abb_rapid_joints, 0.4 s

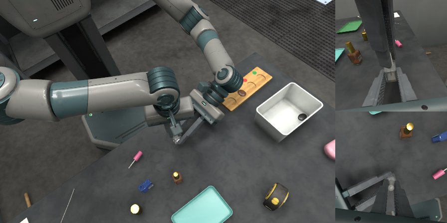R joints 85 -6 -99 65 -92 80 -87, 634 141 70, 0 0 -100, -38 -92 0, 15. L joints 30 32 -27 83 95 -73 110, 633 147 19, 10 -86 -50, -99 -11 0, 27. Torso joints 720. Camera 920 53 724, -49 14 -86, 50 85 -14
T_ROB_R: MoveAbsJ [84.5,-5.9,-99.0,64.6,-91.7,80.0,-86.5], vmax, fine, tool0;
T_ROB_R: g_MoveTo 14.5;
T_ROB_L: MoveAbsJ [29.5,32.1,-26.6,83.3,95.0,-73.0,110.3], vmax, fine, tool0;
T_ROB_L: g_MoveTo 27.3;
Set_torso [720.3];

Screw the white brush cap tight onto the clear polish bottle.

T_ROB_R: MoveAbsJ [84.2,-5.9,-98.5,64.4,-92.1,80.4,-29.6], vmax, fine, tool0;
T_ROB_R: g_MoveTo 9.3;
T_ROB_L: g_MoveTo 21.6;
